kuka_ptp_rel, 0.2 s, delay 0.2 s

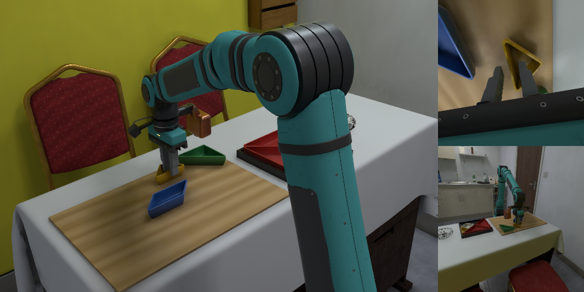R joints 5 13 101 0 66 80, 758 -57 48, 0 0 -100, 100 9 0, 26. Camera -222 442 672, 74 -50 -46, -57 -82 -4

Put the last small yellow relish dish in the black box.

; hold
